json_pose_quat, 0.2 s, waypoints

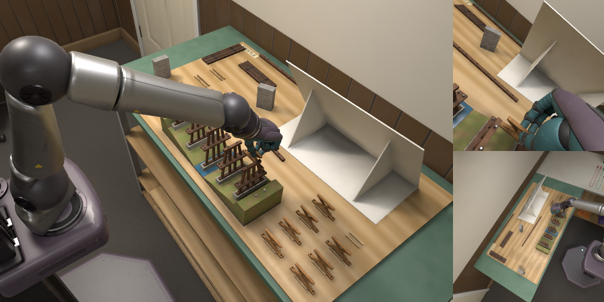R 542 -153 154, -4 3 -100, 99 10 -3, 1, tips 15 38 124, 21 55 124, 4 54 123, -10 40 66, -21 39 59. Base. Camera 115 -631 861, 38 55 -74, 82 -58 0
{"arm": {"position": [0.542, -0.153, 0.154], "rotation": [0.025, -0.672, -0.740, 0.000], "gripper": 0.001, "thumb": [0.015, 0.038, 0.124], "index": [0.021, 0.055, 0.124], "middle": [0.004, 0.054, 0.123], "ring": [-0.010, 0.040, 0.066], "little": [-0.021, 0.039, 0.059]}, "base": [0.000, 0.000, 0.000]}

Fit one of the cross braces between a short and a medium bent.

{"arm": {"position": [0.542, -0.153, 0.150], "rotation": [0.026, -0.672, -0.740, 0.000], "gripper": 0.000, "thumb": [0.015, 0.052, 0.119], "index": [0.020, 0.049, 0.122], "middle": [0.004, 0.048, 0.120]}}
